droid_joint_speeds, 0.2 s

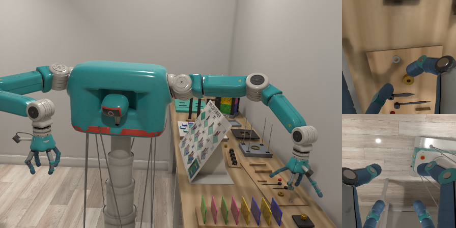R joints 71 55 -69 114 -96 87 111, 410 -196 127, 0 0 -100, -78 62 0, 67, tips 0 -40 123, 41 0 123, 0 40 123, -40 0 123. L joints 39 97 -73 66 -64 62 -68, 315 729 72, 0 -1 -100, 75 -66 0, 28, tips 0 22 111, 96 0 109, 0 -20 111, -96 0 108. Torso joints 472. Base. Camera 1426 270 665, -96 -3 -29, -5 100 6

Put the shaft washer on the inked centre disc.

[0.00, 0.00, 0.00, 0.00, 0.00, 0.00, 0.00, 0.47, 0.000, 0.000, 0.000, 0.000, 0.000, 0.000, 0.000, 0.000, 0.000, 0.000, 0.000, 0.000, -0.09, -0.12, -0.02, -0.11, 0.03, -0.11, -0.06, 0.82, 0.000, 0.005, -0.005, 0.004, 0.000, 0.001, 0.000, -0.003, -0.001, -0.005, 0.000, -0.001, 0.000, 0.000, 0.000, 0.00]
